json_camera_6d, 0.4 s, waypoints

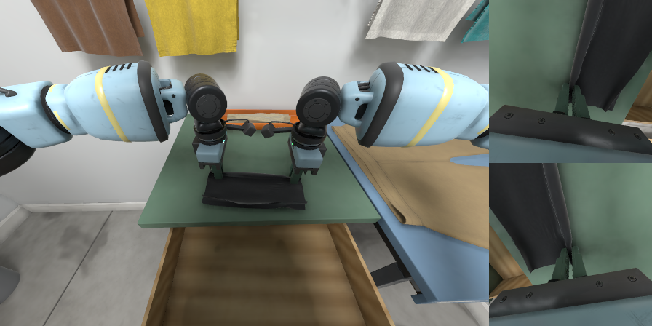R 133 38 440, 0 71 71, 5 -71 71, 8. L -71 26 451, 1 70 71, -7 71 -70, 8. Base. Head 0 45. Camera 1153, 0 -71 -71
{"right": {"position": [0.133, 0.038, 0.440], "rotation": [-0.999, -0.035, 0.037, 0.051, -0.705, 0.707], "gripper": 0.008}, "left": {"position": [-0.071, 0.026, 0.451], "rotation": [0.998, 0.037, -0.055, -0.065, 0.710, -0.701], "gripper": 0.008}, "base": [0.000, 0.000, 0.000], "head": [-0.002, 0.785]}

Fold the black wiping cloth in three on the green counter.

{"right": {"position": [0.134, 0.032, 0.430], "rotation": [-0.999, -0.030, 0.040, 0.049, -0.705, 0.708], "gripper": 0.004}, "left": {"position": [-0.072, 0.020, 0.441], "rotation": [0.997, 0.045, -0.055, -0.071, 0.710, -0.700], "gripper": 0.004}, "base": [0.000, 0.000, 0.000], "head": [-0.003, 0.783]}
